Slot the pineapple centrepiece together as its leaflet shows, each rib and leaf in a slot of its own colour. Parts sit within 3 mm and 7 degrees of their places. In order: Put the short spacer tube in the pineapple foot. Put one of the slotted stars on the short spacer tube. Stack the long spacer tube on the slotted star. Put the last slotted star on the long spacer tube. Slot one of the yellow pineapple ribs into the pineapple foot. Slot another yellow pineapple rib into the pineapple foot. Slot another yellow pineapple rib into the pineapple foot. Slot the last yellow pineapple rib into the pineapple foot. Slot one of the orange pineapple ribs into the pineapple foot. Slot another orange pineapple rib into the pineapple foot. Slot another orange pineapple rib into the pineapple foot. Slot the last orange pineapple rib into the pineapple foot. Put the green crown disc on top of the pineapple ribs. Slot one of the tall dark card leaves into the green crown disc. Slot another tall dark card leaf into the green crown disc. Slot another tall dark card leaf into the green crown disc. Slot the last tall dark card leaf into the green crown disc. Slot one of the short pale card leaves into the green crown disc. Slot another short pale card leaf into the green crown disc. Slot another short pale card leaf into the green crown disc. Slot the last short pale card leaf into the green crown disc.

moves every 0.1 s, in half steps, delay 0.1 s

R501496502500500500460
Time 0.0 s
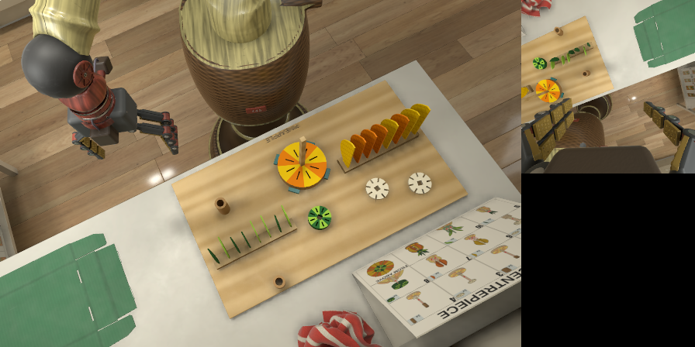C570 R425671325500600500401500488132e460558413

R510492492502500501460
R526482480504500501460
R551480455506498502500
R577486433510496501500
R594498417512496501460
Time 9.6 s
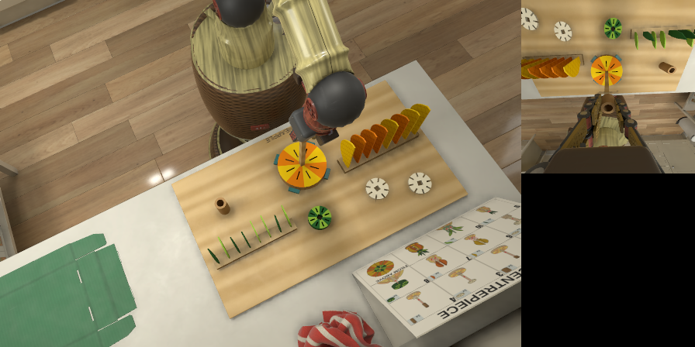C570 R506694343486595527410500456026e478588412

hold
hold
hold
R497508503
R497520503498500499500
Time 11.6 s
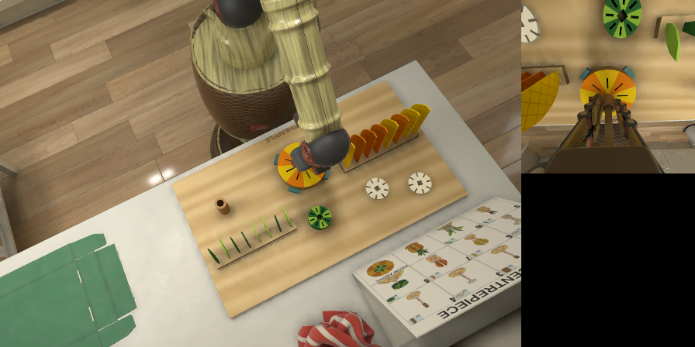C570 R506738343487595527410500456026e486598393

R498500501
hold
hold
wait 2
R500498500
hold
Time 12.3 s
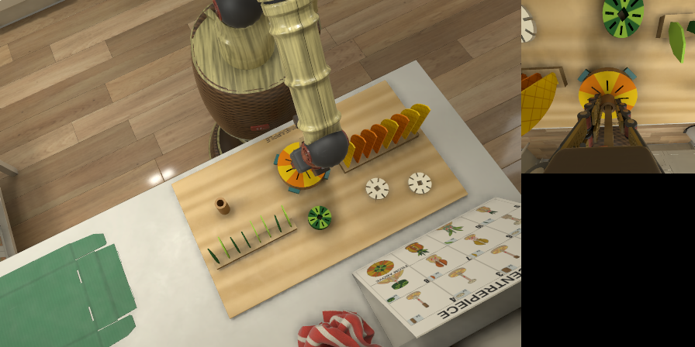C570 R506739343487595527410500456026e487599392

hold
hold
R498496501501500498515
hold
hold
hold
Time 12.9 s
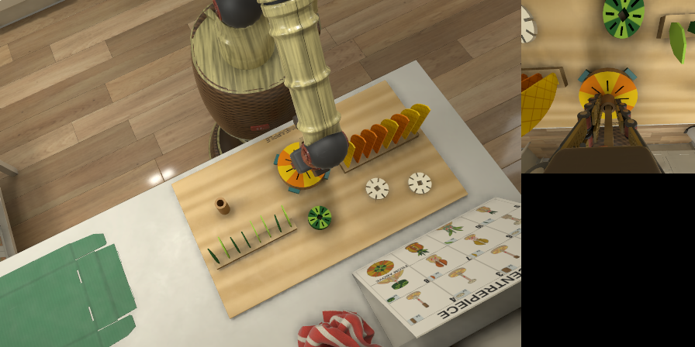C570 R506739343487595528410501456027e487599392

hold
hold
hold
hold
R499472502500500500535
R499442502
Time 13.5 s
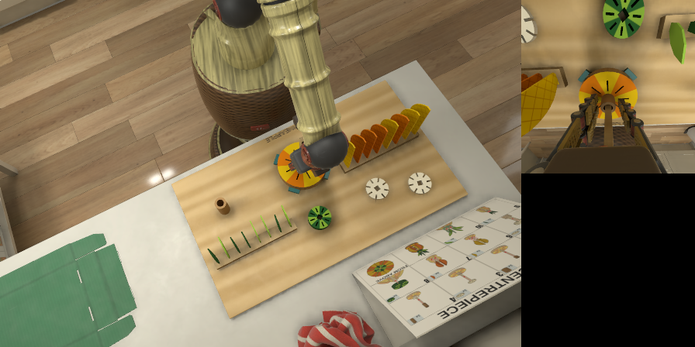C570 R506739343487595528410501456041e487599392

R498406501
R497384503
R498370499
R498372499
R500386500
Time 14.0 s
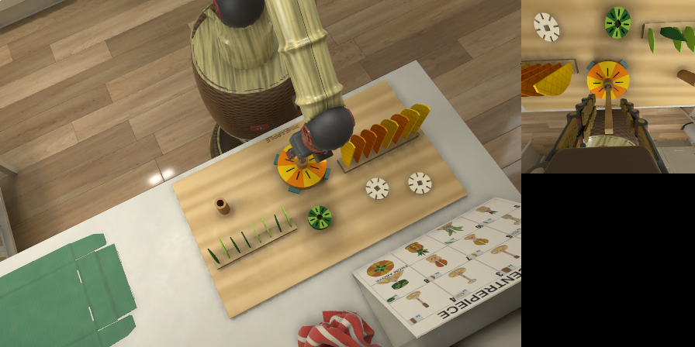C570 R506715343488596527410501456055e481592405

R506408500500500500500
R534440488494496498500
R568470477489494495500
R600500466486494492500
R613520461482492489500
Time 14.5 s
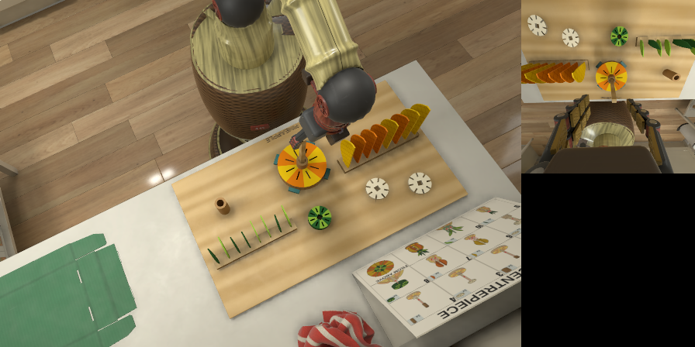C570 R514695341489597522412500453076e480588412

R615542462480492489500
R609558464480492489500
R595578469485492488500
R581594474487494488500
R561606481488496491500
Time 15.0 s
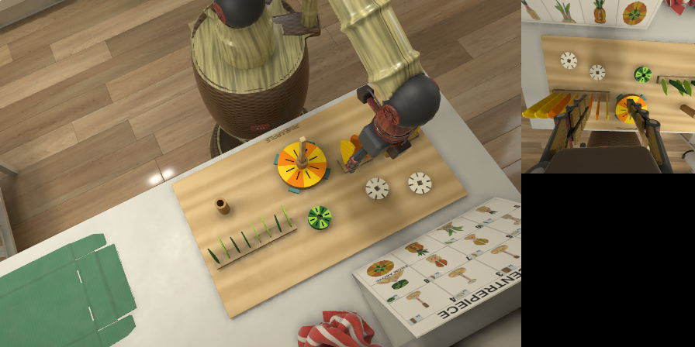C570 R543708331495600507415500447076e491593403

R542610488490496491500
R522600495
R509582498
R500556500497500497500
R498536501
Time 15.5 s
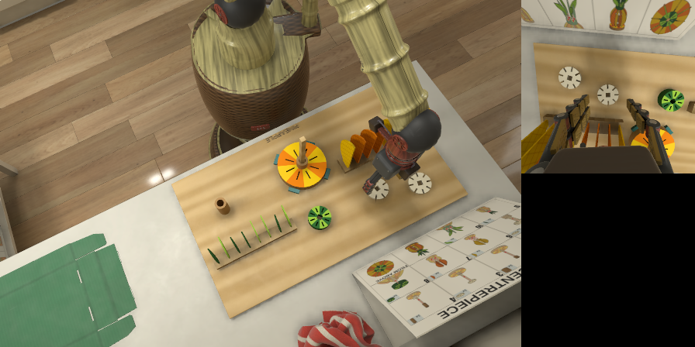C570 R554734327500600501417500445076e502602393

R497516503
hold
hold
R498518501
R498538501
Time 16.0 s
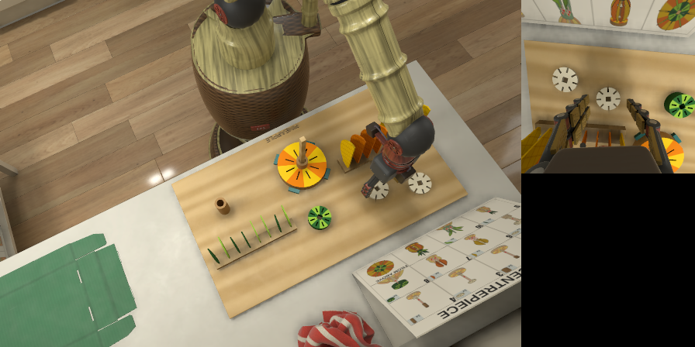C570 R554740327500600500417500445076e503604391

R497540503
R498526501
R497510503
hold
R499496502
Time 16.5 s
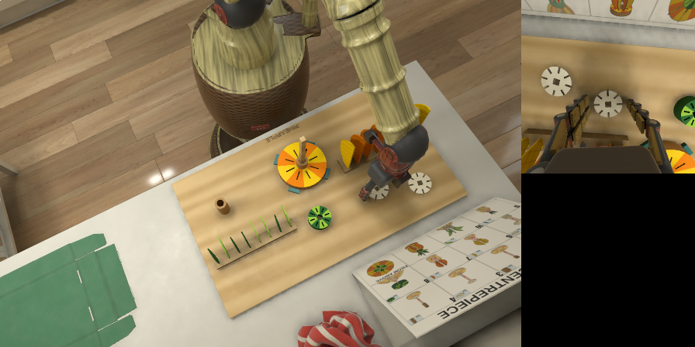C570 R554748327500600500417500445076e506607388

hold
R498498499500500500471
R498496501
hold
hold
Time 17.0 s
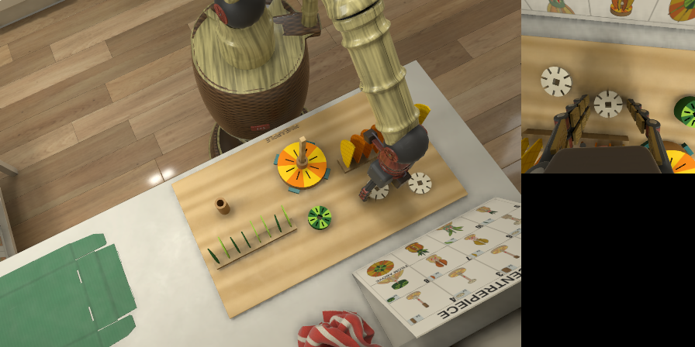C570 R554748327500600500417500445076e506607388

hold
hold
hold
hold
hold
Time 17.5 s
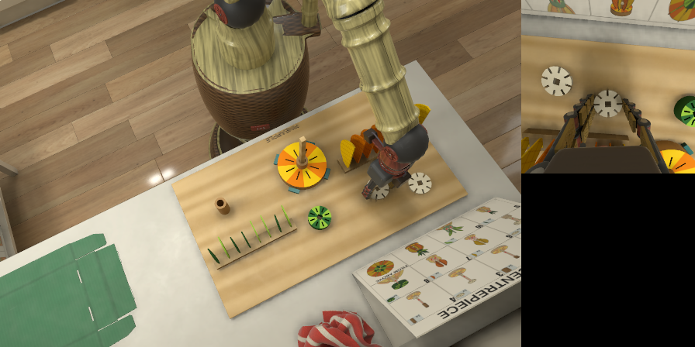C570 R554748328500600500417500445056e506607388

hold
R498492501
R498472499
R498446501
R493410504
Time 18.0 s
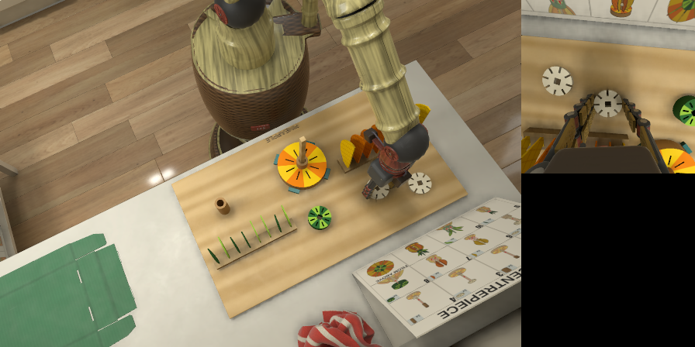C570 R554746327501600500417500445056e505606389

R486386507500502500500
R472374511
R456376517502504501500
R436384523502504501500
R418398530501506502500
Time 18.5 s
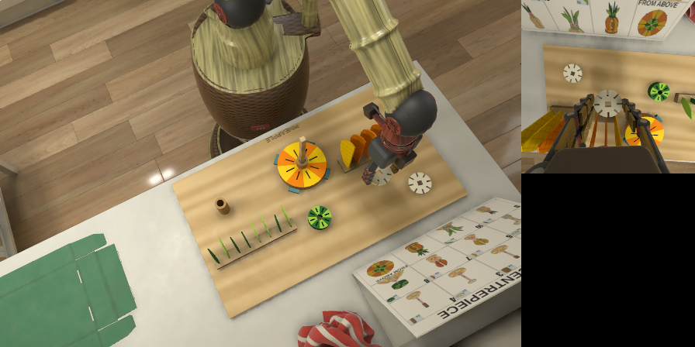C570 R549718329501600499416501446056e493595402

R402416536501508502500
R390434541501508502500
R386452542501510502500
R388470541501512502500
R402488536
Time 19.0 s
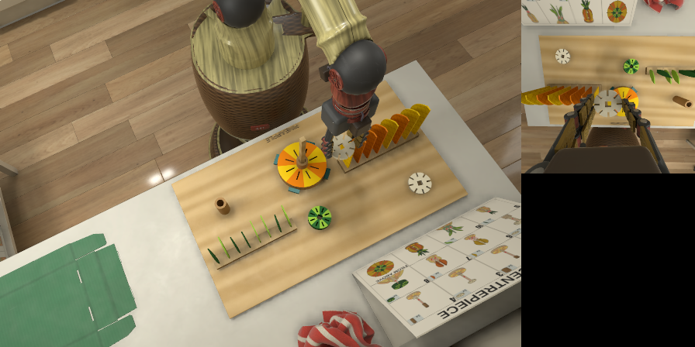C570 R523698338502600499412501452056e475587423

R420502529
R449512520
R472516511
hold
R495502503
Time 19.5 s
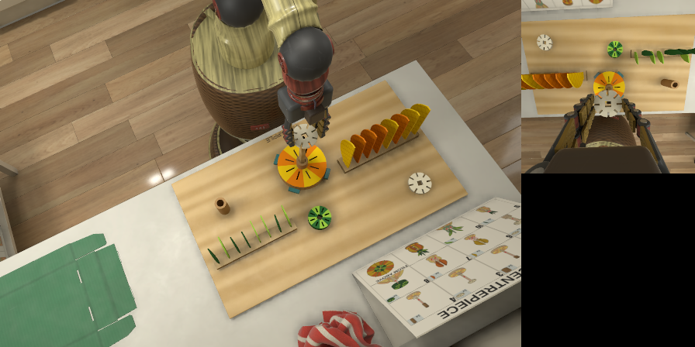C570 R506699344501600499411501455056e470586432

hold
hold
hold
hold
R498502501
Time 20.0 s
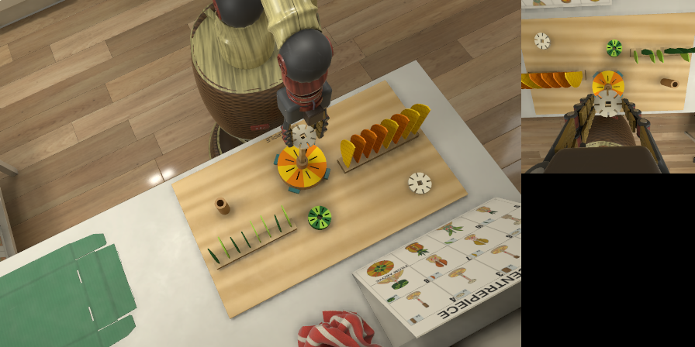C570 R506700345501600499411500455056e470586432

R497508503
R497516503
R497520503
R497526503
R498536501
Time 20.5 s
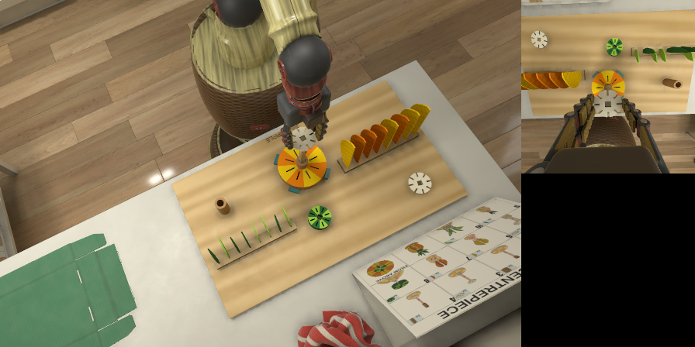C570 R506704345501600500411500455056e470587431

R498556501
R498572501498500499500
R498582501
R499580502
R499572502
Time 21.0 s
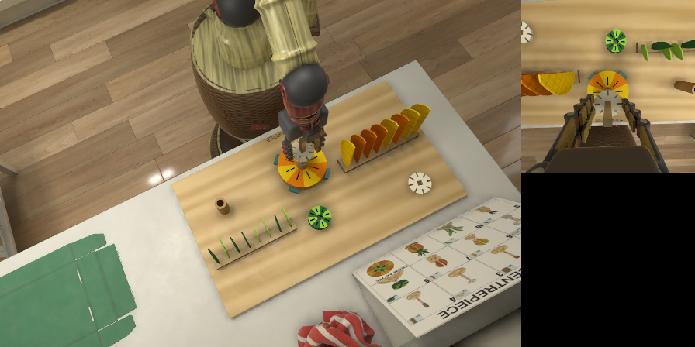C570 R506722345500600500411500455056e474589423

R497560503
R497544503
R497526503
R497510503
hold
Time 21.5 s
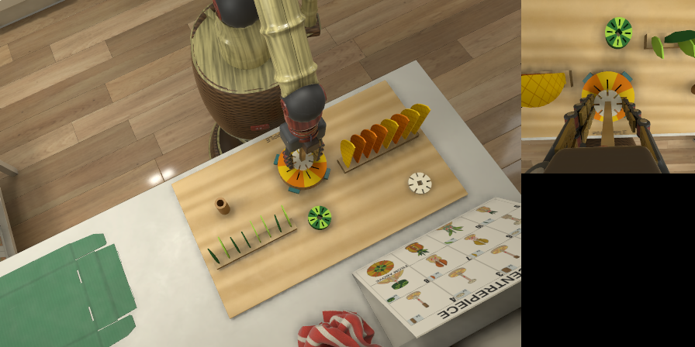C570 R506735345501600499411500455056e477592414

R498500501
hold
R498500501500500500513
hold
hold
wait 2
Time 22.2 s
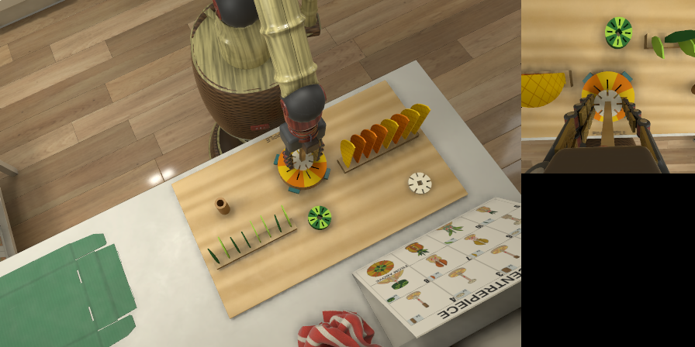C570 R506735345501600499411500455057e477592413

hold
hold
hold
hold
R499474502
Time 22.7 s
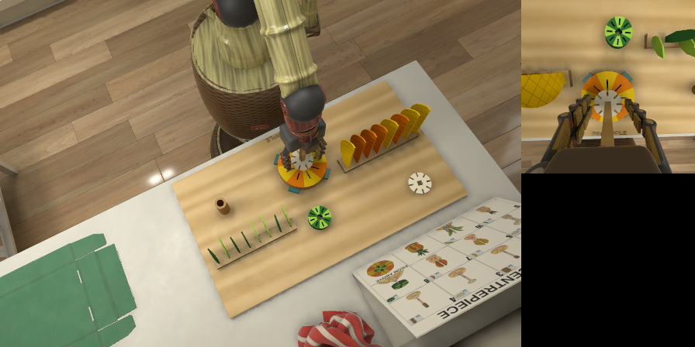C570 R506736345501600499411500455069e477592413

R499448502
R498416501
R498394501
R498384499
R498388499
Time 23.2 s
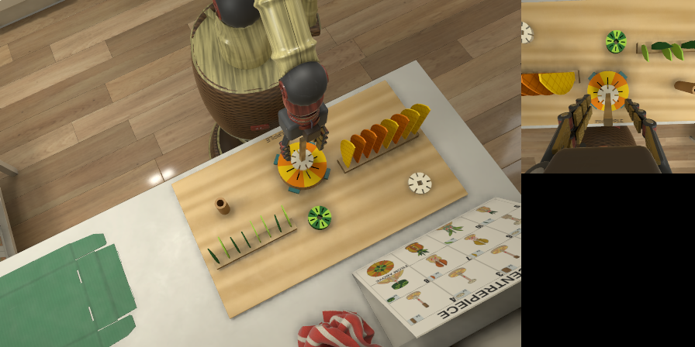C570 R506717345501600498411500455069e473589424

R493406496
R484426492
R455454476
R423476461502502501500
R400494449
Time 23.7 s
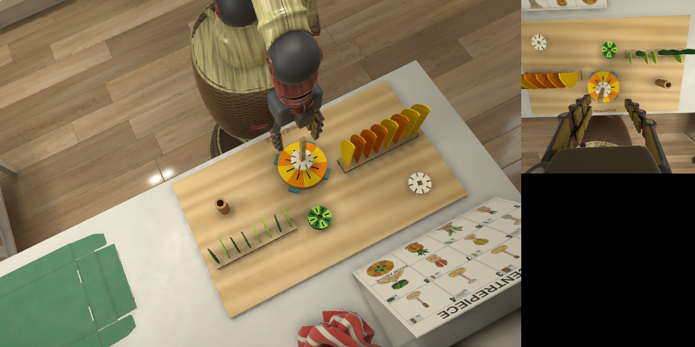C570 R499698341501600499411500455069e469586433

R391506444499504502500
R387518443499504502500
R389526444499506502500
R392540445
R397552450
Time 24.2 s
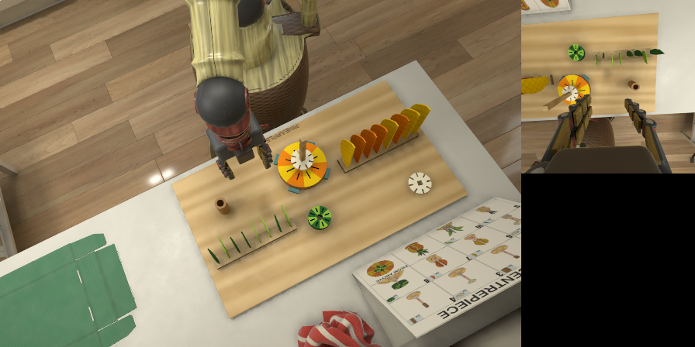C570 R472702326502600500409502459069e469587421

R414568459
R432578468
R458578481
R477568492
R492550498
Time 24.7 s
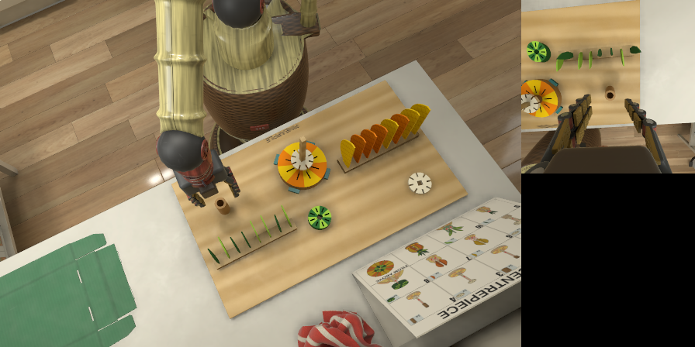C570 R454721316502600500409502459069e465592403

R498532501
R499514502
hold
hold
hold
hold
